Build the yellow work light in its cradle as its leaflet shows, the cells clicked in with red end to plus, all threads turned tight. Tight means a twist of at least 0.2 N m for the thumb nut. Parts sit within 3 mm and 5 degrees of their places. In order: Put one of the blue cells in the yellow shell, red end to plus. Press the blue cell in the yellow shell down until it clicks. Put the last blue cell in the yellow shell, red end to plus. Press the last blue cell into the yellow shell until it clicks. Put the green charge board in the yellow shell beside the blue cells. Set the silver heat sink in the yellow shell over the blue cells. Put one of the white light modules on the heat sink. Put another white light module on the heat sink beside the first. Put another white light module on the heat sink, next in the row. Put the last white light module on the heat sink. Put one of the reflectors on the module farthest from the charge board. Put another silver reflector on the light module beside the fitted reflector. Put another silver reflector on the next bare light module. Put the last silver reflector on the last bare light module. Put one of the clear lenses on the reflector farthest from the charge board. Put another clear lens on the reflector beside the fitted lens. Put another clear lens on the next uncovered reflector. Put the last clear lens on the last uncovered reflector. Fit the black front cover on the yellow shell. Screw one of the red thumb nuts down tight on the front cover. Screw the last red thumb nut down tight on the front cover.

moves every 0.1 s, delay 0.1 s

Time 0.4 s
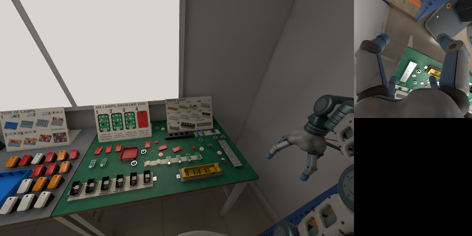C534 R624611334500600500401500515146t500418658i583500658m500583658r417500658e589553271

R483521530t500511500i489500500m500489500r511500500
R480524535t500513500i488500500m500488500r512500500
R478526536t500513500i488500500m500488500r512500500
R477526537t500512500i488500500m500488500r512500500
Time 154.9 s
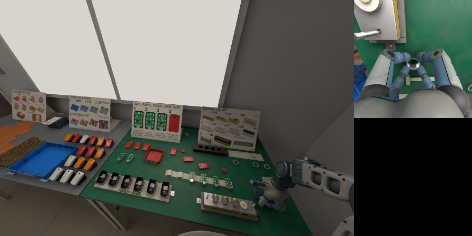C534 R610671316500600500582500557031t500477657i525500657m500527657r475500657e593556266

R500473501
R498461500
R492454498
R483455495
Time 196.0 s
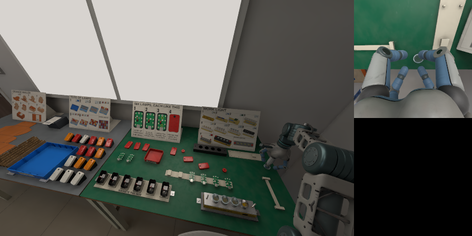C534 R643661362499600500582501557044t500468657i531500657m500531657r468500657e609572301

R507514507
R500509502
hold
hold
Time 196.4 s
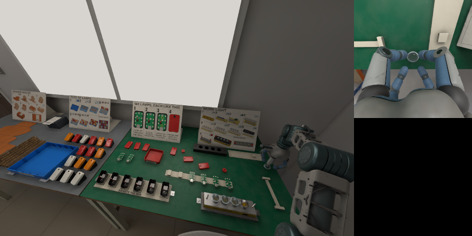C534 R647665365500600500582500557044t500468657i531500657m500531657r468500657e612577306

hold
hold
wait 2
R500502500
R500506500
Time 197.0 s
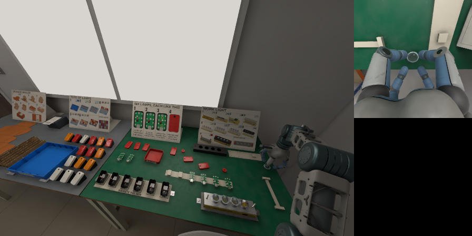C534 R647665365500600500582500557044t500468657i531500657m500531657r468500657e611577306

R500511500
R500513500
R500511500
R500507500
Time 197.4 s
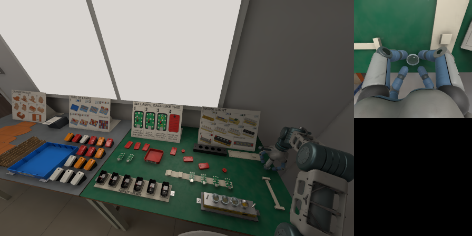C534 R647670365500600500582500557044t500468657i531500657m500531657r468500657e612579307

hold
R500501500
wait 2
Rt500504500i496500500m500496500r504500500
hold
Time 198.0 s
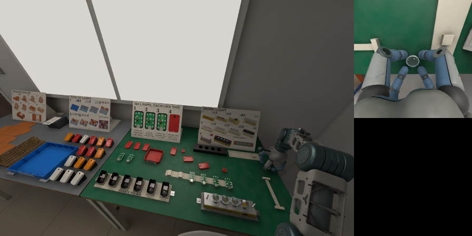C534 R647671365500600500582500557044t500469657i531500657m500531657r468500657e612579307

Ri496500500
Rt500504500i496500500m500496500r504500500
Rt500504500i496500500r504500500
Ri496500500m500496500r504500500
Rt500504500i496500500m500496500r504500500
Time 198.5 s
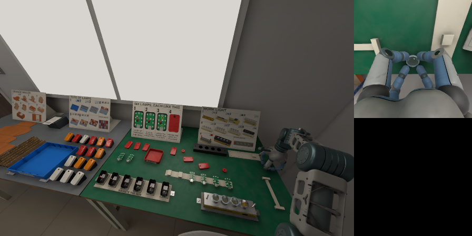C534 R647671365500600500582500557033t500475657i526500657m500526657r474500657e612579307

Rt500504500i496500500r504500500
Rt500504500i496500500m500496500r504500500
Rt500501499i498500499m500498499r502500499
Rt500504498i493500497m500493497r507500497
hold
Rt500505498i492500497m500493497r508500497
Ri493500497
Rt500505498i492500497m500492497r508500497
Rt500506498i491500496m500491496r509500496
Ri490500495m500490495r511500495
Rt500507497i488500495m500489495r512500495
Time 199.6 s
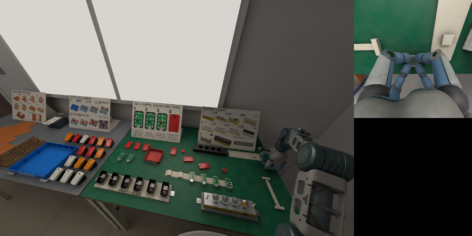C534 R647671365500600500582500557024t500479657i521500657m500521657r478500657e612579307

Rt500508496i487500494m500488494r513500494
Rm500487494r514500494
R500499500
R500496500
R500491500e500500497
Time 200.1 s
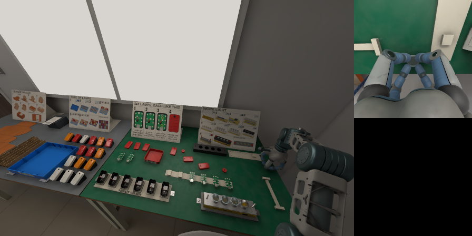C534 R647671365500600500582500557023t500479656i521500657m500521656r479500657e612579307

R499485499
R495476495
R488469491
R476473480
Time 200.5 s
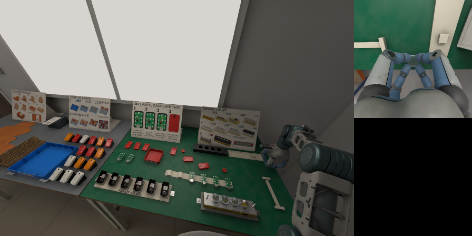C534 R645663363500600501582500557023t500479656i521500657m500521656r479500657e611577304

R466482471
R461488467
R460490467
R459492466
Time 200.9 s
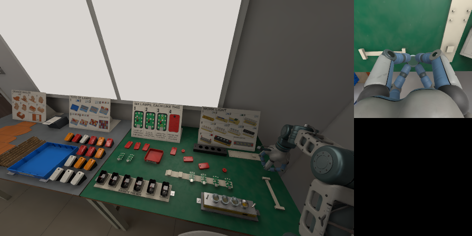C534 R631655351501600501582499557023t500479656i521500657m500521656r479500657e603566292

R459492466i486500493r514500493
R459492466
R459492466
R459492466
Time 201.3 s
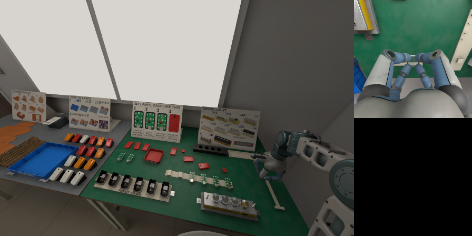C534 R614652337501600501582499557022t500480656i520500657m500521656r479500657e594557276

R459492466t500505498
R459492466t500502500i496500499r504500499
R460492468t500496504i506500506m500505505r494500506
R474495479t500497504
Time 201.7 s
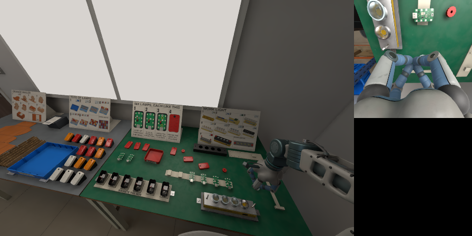C534 R597648322501600501582499557007t500486654i510500652m500512652r489500652e587553259

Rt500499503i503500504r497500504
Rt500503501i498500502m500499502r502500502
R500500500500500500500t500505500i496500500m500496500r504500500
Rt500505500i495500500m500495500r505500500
